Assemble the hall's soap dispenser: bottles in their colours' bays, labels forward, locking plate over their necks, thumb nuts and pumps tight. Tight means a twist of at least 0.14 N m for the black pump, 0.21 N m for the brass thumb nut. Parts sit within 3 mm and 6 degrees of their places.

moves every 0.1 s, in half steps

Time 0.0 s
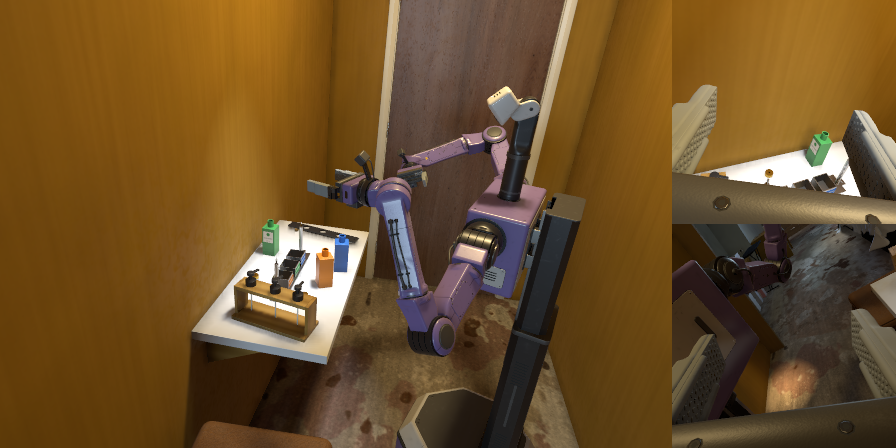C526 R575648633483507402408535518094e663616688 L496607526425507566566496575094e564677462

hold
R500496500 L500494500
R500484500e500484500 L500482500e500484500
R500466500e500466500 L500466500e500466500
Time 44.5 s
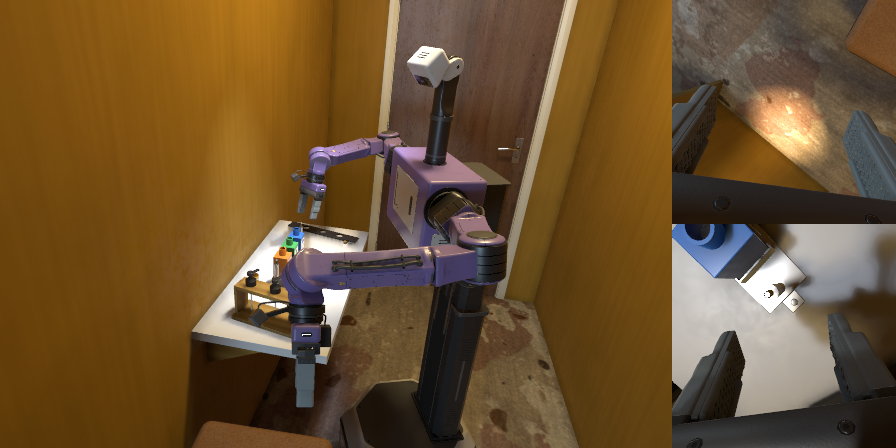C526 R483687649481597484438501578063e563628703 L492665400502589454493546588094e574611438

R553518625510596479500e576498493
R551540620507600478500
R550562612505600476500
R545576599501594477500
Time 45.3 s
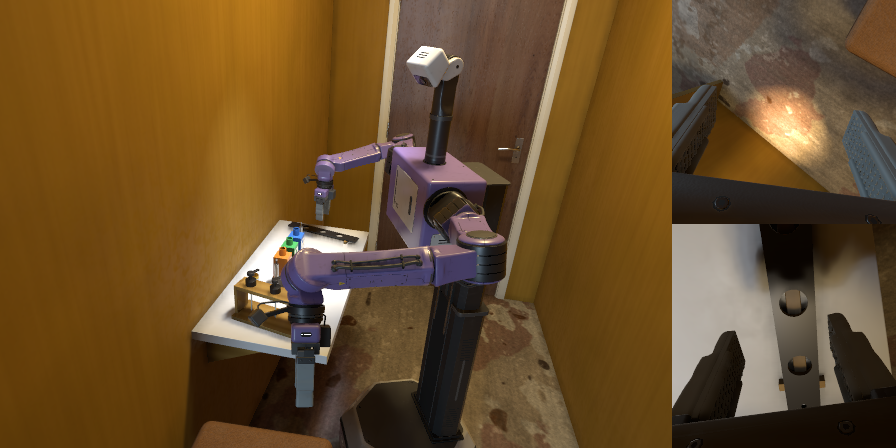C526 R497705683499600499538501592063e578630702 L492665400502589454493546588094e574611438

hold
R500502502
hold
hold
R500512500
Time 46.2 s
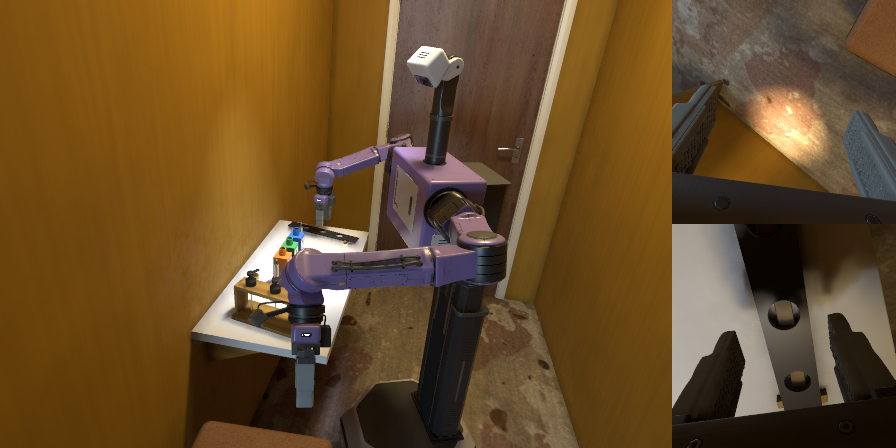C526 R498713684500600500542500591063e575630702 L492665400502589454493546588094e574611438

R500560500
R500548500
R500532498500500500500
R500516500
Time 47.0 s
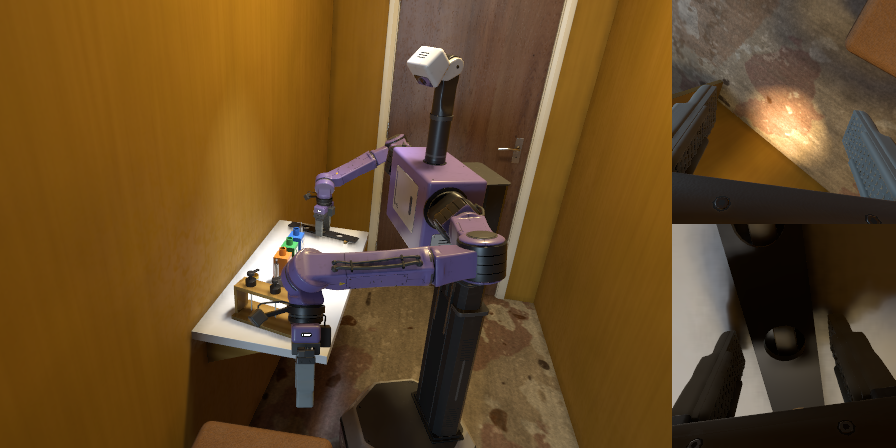C526 R498723684500600500542500591062e571631703 L492665400502589454493546588094e574611438

R500500500500500500460
R500500500500500500460
R502500500500500500490
R502500500500500500490
R500500500500500500490
R500500500
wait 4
R500490500
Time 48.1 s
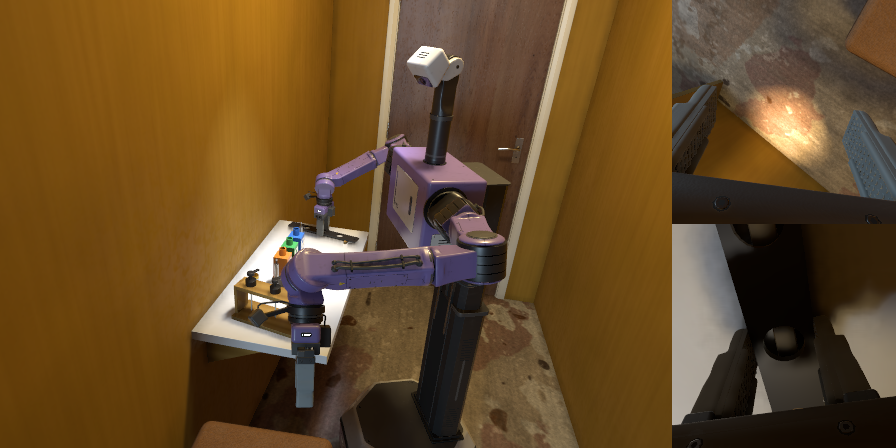C526 R498723684500600500542500591043e571632703 L492665400502589454493546588094e574611438

R500476498500502500500
R495450489500508500500
R491428477500516500500
R484404454500530500500
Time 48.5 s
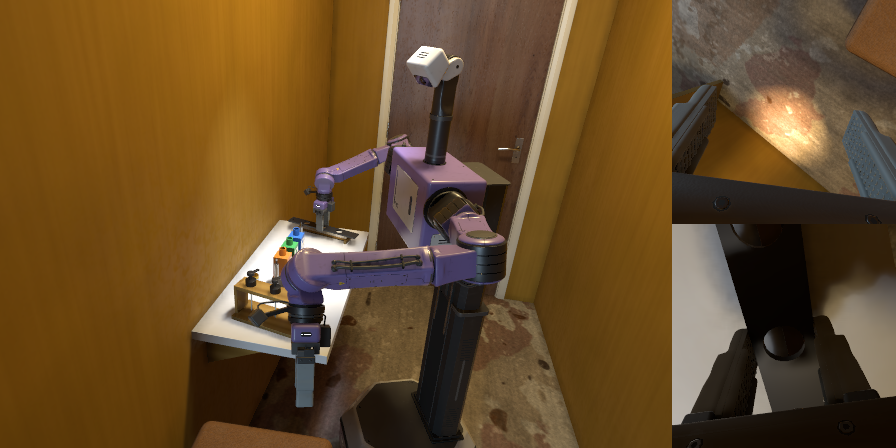C526 R497716683500600500546500589043e574631702 L492665400502589453493547588094e574611438

R475392436500542500500
R470386423500550498500
R469390417500552498500
R468402411500554498500
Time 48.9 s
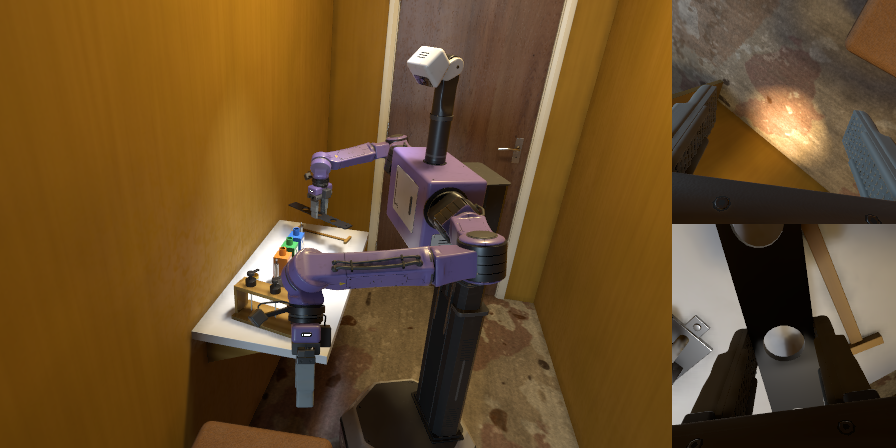C526 R493695670500600500570500572043e569631703 L492665400502589453493547588094e574611438

R466418403500554500500
R459442392500554500500
R455464383500554500500
R453484373500554500500
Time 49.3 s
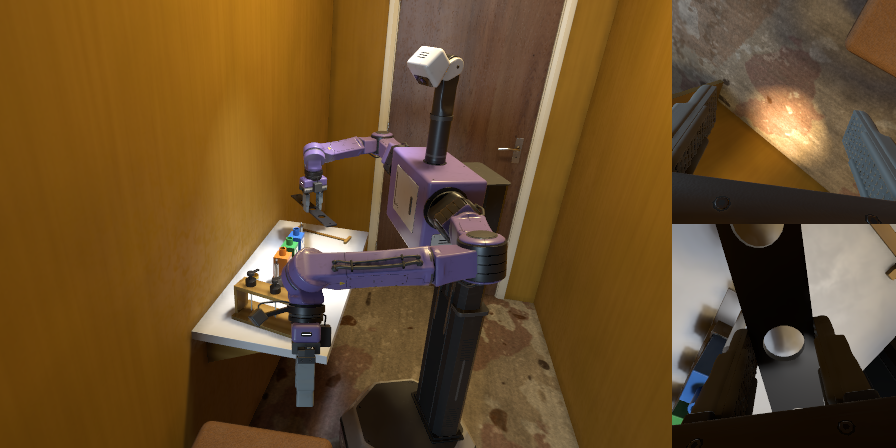C526 R486683650500600501590500544043e551627702 L492665400502588453493547588094e574611438

R452496369498554500500
R450500368498554500500e363468449
R450502368498554500500e369478435
R451504363498554500500e374488424
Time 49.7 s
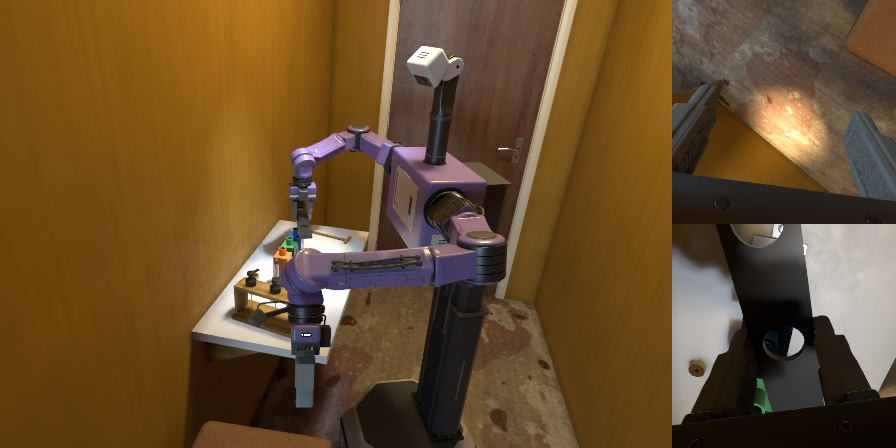C526 R477683626501600501599499510043e526621693 L492665400502588453493547588094e574611438

R452506369498552502500e387490415
R461516392497542503500e416498429
R472524422496530501500
R485528458498516500500
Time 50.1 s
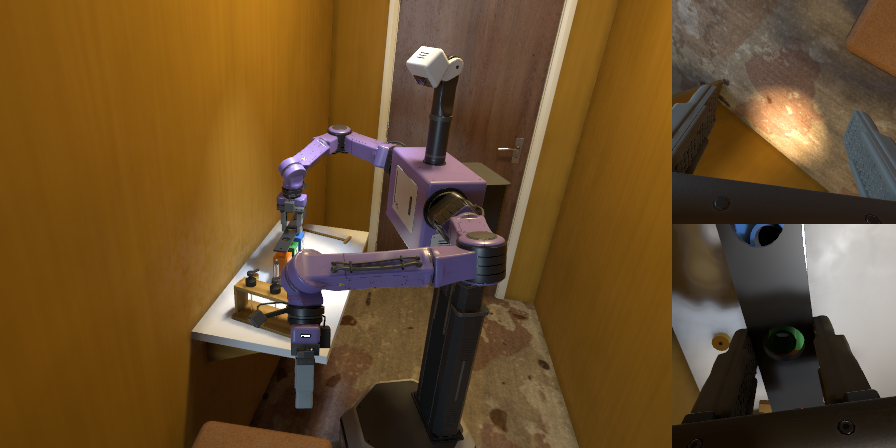C526 R470685606500600501598500482043e509620679 L492665400502589454493546588094e574611438

R493524485498508500500
R498516498
hold
hold
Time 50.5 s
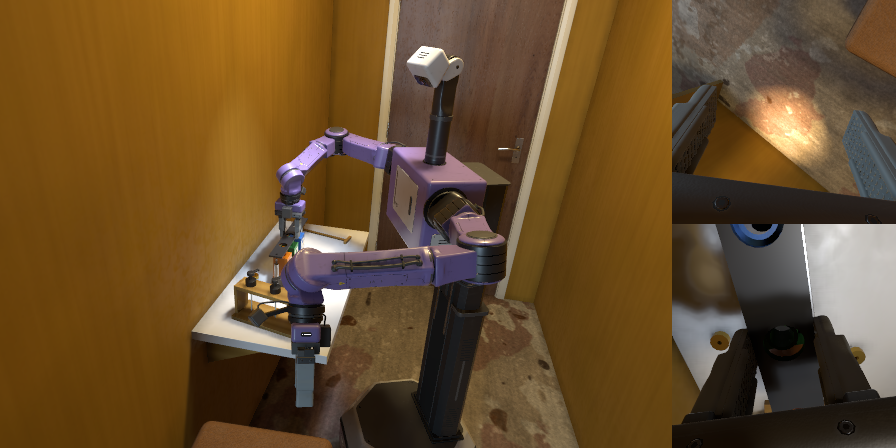C526 R469688604500600500598500479043e507621678 L492665400502589453493546588094e574611438

hold
hold
R500502500
R500506500500498502500
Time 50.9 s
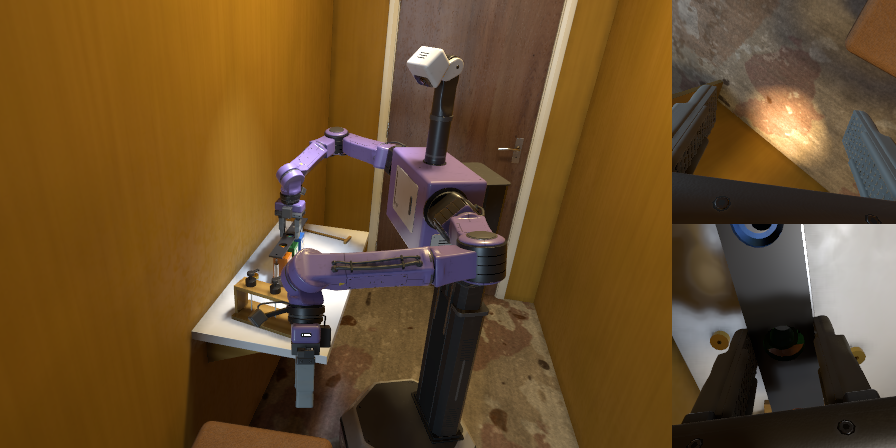C526 R469689604500600500598500479043e507621678 L492665400502589454493546588094e574611438

R500510500
R500512500
R500512500
R500512500
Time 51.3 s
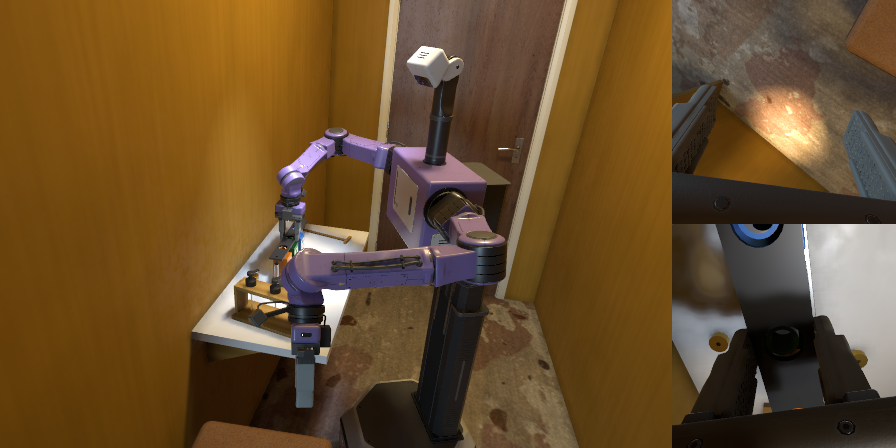C526 R469691604499600500598501480043e507622677 L492665400502589454493546588094e574611438

R500512500
R500512500
R500510500
R500510500
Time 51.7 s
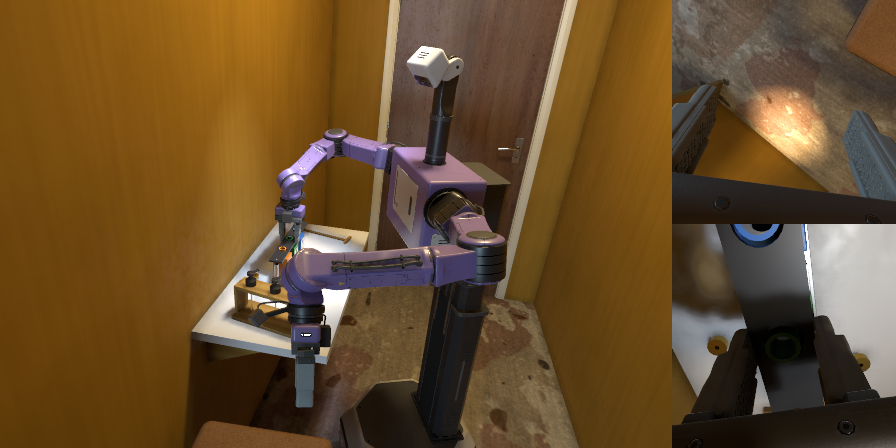C526 R469693604499600500598500479043e507623677 L492665400502589454493546588094e574611438

R500510500
R500512500
R500512500
R500512500
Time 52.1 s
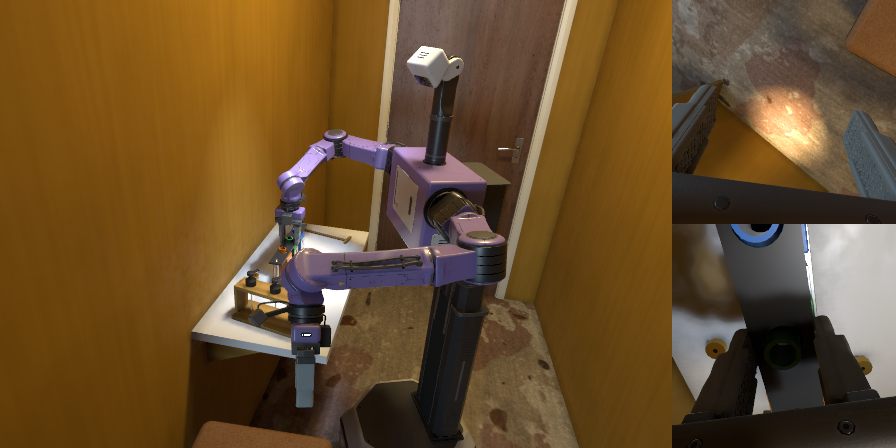C526 R469695604500600500598500479043e507623677 L492665400502589454493546588094e574611438

hold
hold
R500502500500500500513
hold
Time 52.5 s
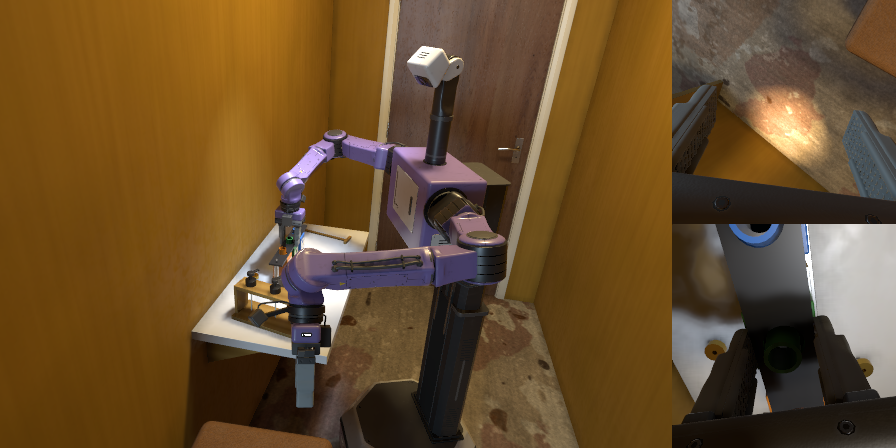C526 R469696604499600500598501479043e507624677 L492665400502589454493546588094e574611438

hold
hold
hold
R502490502
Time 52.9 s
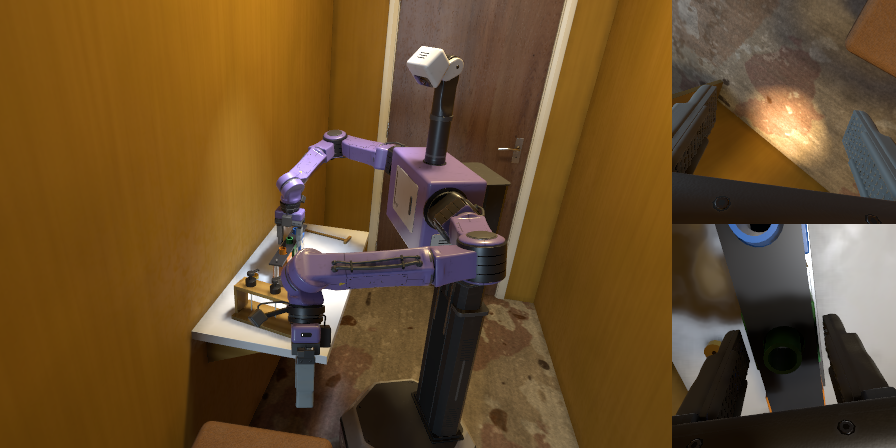C526 R469696604500600500598500479056e507624677 L492665400502589454493546588094e574611438

R502476500500500500488
R506452488500498500500
R510432473500496500500
R521420446500494500500
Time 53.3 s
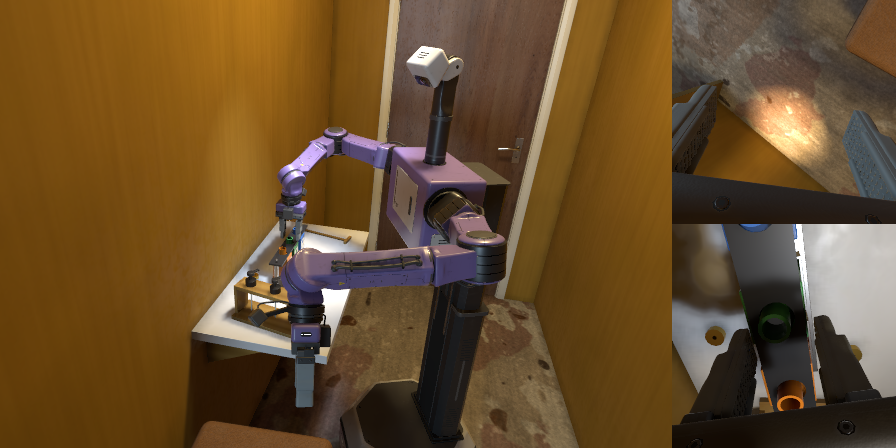C526 R470687601499600500598501481044e506621676 L492665400502589453493547588094e574611438

R528422424500492500500
R538444405500490500500
R540474397500490500500
R538516403500490498500
